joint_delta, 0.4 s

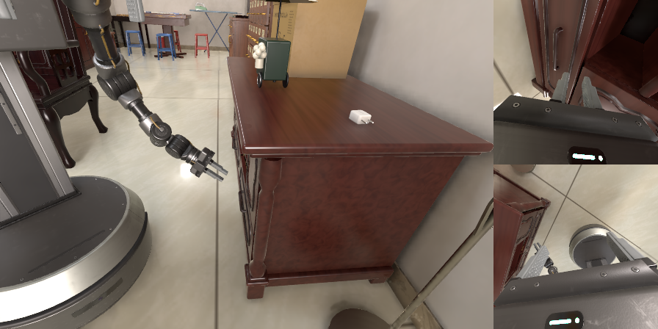R joints 132 -17 -120 76 -55 49 -172, 493 92 718, 0 0 -100, 0 -100 0, 110. L joints -31 14 7 79 15 5 128, 283 514 176, 79 38 -48, 36 35 87, 26. Torso joints 452. Camera 809 -21 720, -51 67 -55, 77 63 5

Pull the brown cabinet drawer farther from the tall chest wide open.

R503499497499504505501500 L496500501509500495500500 T457
